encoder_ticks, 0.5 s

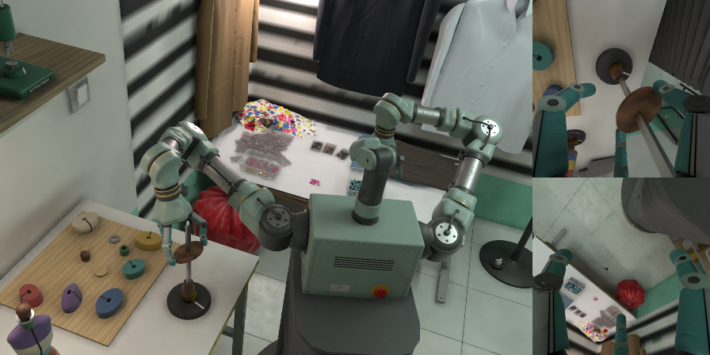R joints 116 29 -86 115 -101 117 138, 381 -95 169, 0 0 -100, 0 100 0, 142, tips 0 -82 147, 71 41 147, -71 41 147. L joints 107 44 43 126 -93 -121 -34, -28 459 192, -20 -21 -96, 34 -93 13, 94, tips 0 58 147, 43 -25 147, -49 -29 146. Torso joints 172. Base. Camera -988 294 1191, 79 -3 -62, 3 -100 8
3373,2382,1067,3351,896,3380,3617,142,0,-82,147,71,41,147,-71,41,147,3266,2550,2533,3481,994,673,1666,94,0,58,147,43,-25,147,-49,-29,146,172,0,0,2048

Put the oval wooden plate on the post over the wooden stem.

3374,2382,1067,3350,896,3381,3616,142,0,-82,147,71,41,147,-71,41,147,3140,2541,2776,3591,1080,799,1605,78,0,54,147,44,-26,147,-45,-24,147,172,0,0,2048
